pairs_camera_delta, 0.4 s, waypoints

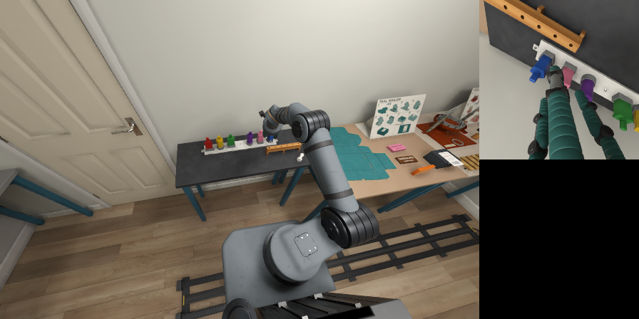R 190 -158 992, 12 12 99, -17 98 -10, 53. Base. Head -9 52. Camera 882, 0 -61 -79

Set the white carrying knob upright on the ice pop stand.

position x=+144 y=+33 z=-26 rotation rx=+2.2 ry=+8.2 rz=+9.6
